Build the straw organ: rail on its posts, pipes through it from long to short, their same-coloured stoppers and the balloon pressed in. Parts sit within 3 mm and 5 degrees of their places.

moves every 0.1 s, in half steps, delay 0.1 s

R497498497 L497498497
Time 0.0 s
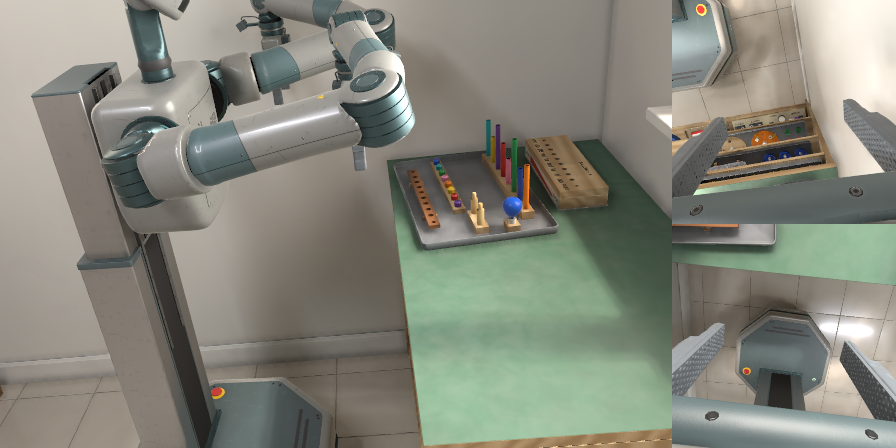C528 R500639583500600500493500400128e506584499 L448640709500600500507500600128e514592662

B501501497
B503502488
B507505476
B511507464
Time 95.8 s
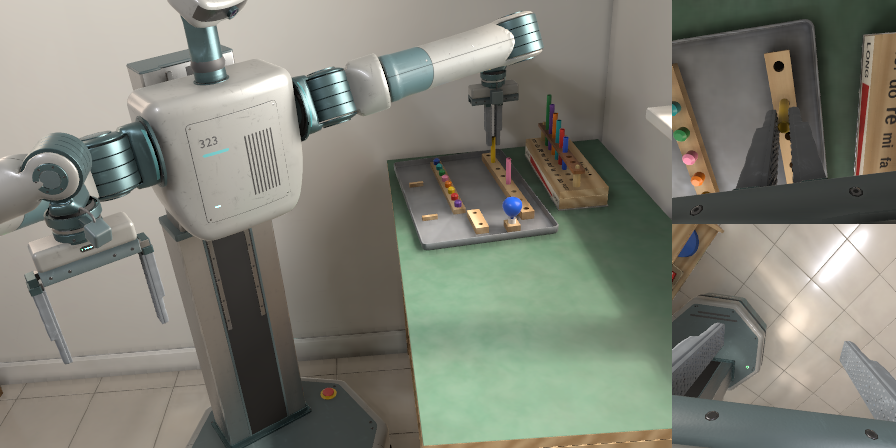C528 R406639440500600500415500448128e324595437 L594687693500600500600501506012e589593614

L501438499
L504420493
L513402480500502500500
L524394465500504500500
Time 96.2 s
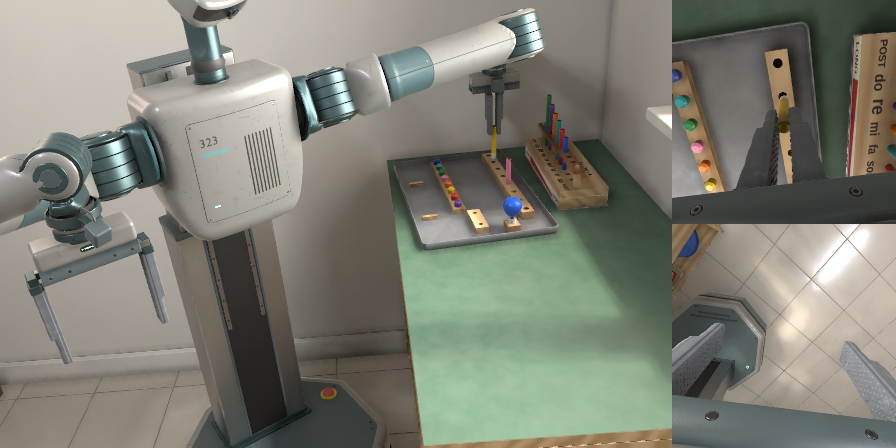C528 R406639440500600500415500448128e324595437 L595675692500600500600500506012e589590610

L541398448
L553410432500504500500
L564424420499504499500
L570438413499504499500
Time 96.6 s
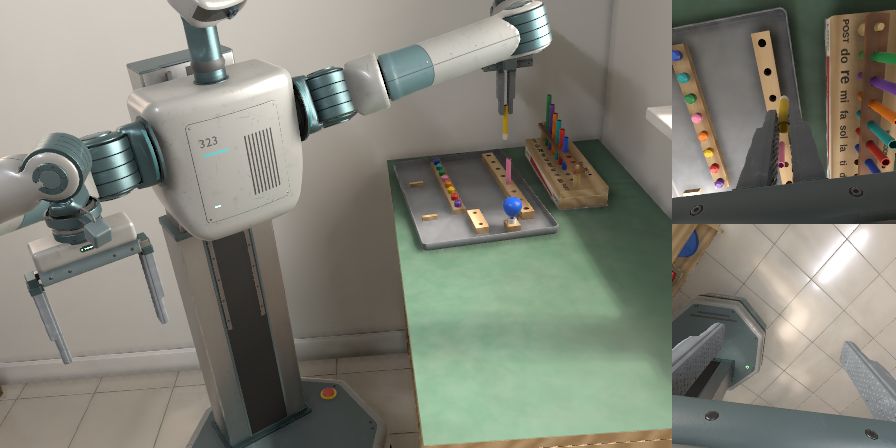C528 R405639440500600500415500448128e324595437 L603659681500600500600500503012e590584598

L575448408499504499500
L574456405500504500500e499490422
L576462404500504500500
L574468405500504500500
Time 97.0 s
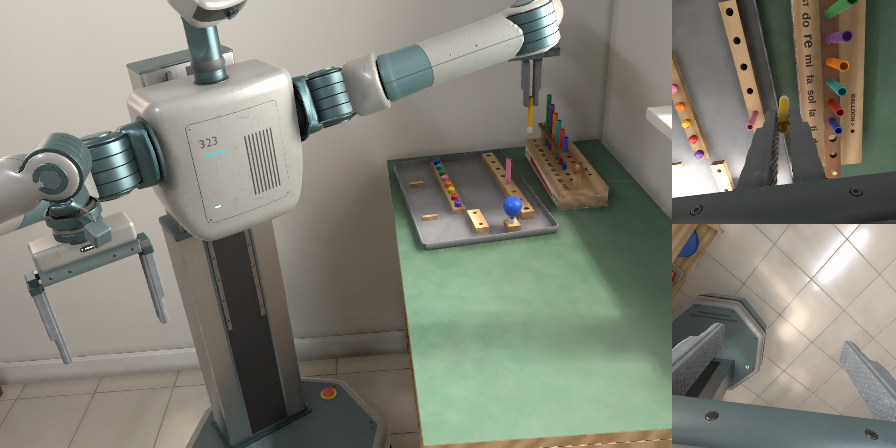C528 R405639440500600500415500448128e324595437 L617651665500600501600500501012e589581585

L569478414
L561488423499504499500
L550498437
L541508448
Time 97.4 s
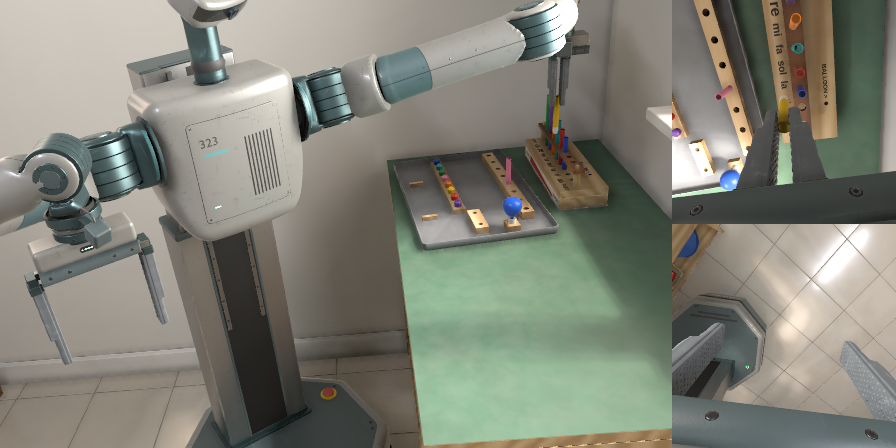C528 R405639440500600500415500448128e324595437 L628649651500600500600500499012e589581577

L528522464
L519534474499502499500
L509540487
L503538494
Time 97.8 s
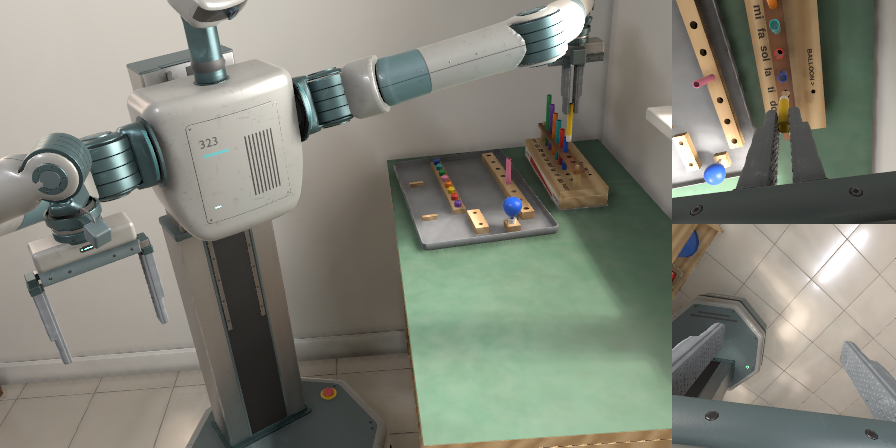C528 R405639440500600500415500448128e324595437 L632654646500600500600500498012e589584574

L500526500500500500500
hold
hold
hold
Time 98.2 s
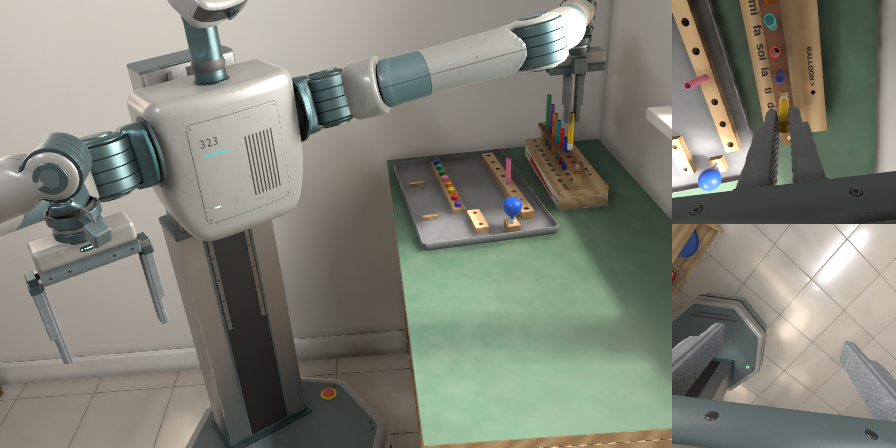C528 R405639440500600500415500448128e324595437 L633658646500600500600500498012e589585574

L496510502
L496520502
L496528502
L497528500
L497532500
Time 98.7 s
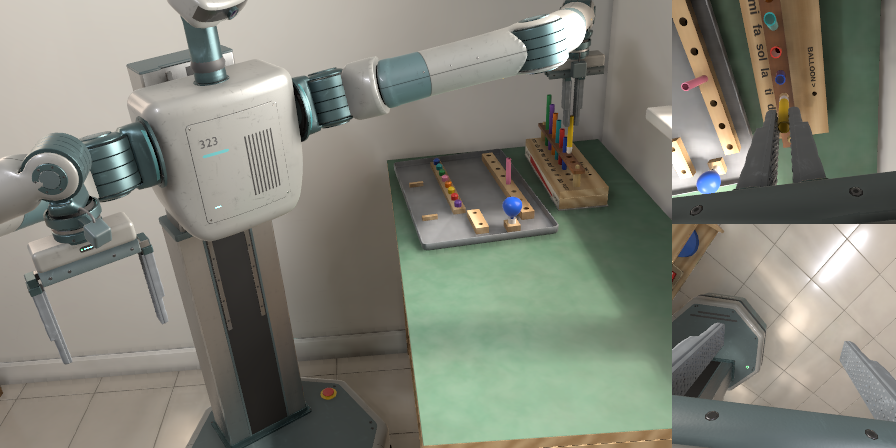C528 R405639440500600500415500448128e324595437 L632661646500600500600500498012e590587574

L497538500
L496546502
L497550500
L497552500
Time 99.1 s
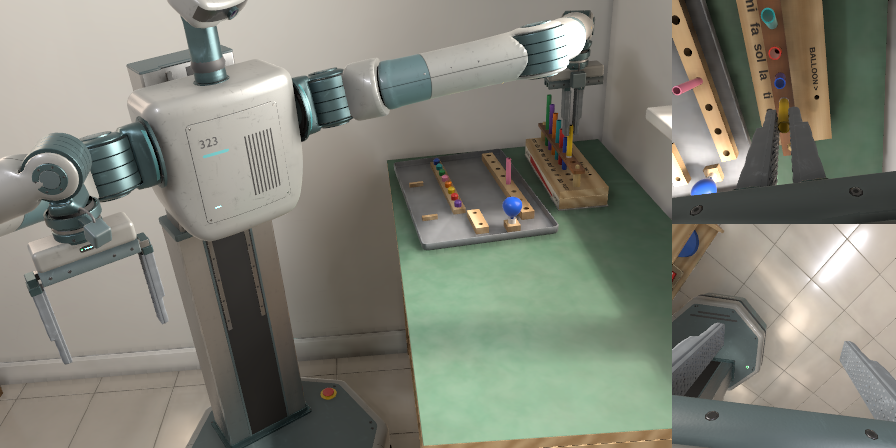C528 R405639440500600500415500448128e324595437 L632668646500600500600500498012e590591574

L499554501
L499550501
L499544501
L497530500
